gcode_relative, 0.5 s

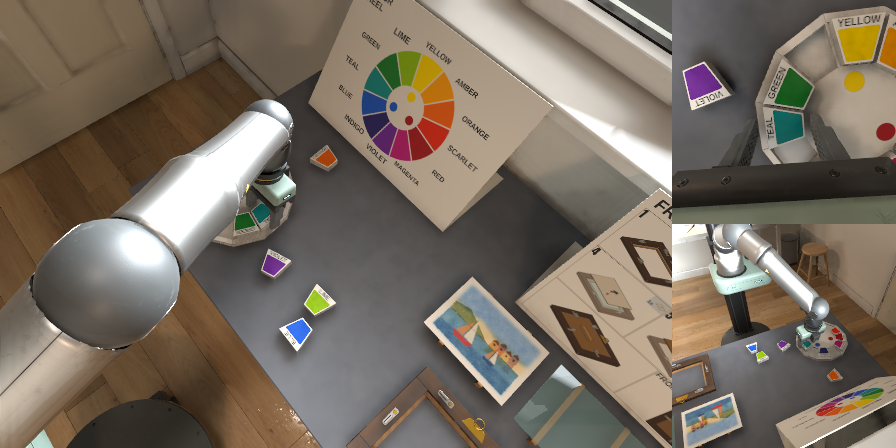R 605 171 36, -20 -2 -98, -8 100 -1, 58. Camera 457 -178 771, 29 30 -91, 76 -65 3

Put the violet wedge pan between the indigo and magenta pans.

G91 G1 X-8.3 Y-13.7 Z21.7 A-0.7 B-9.6 C-13.4 S57.6
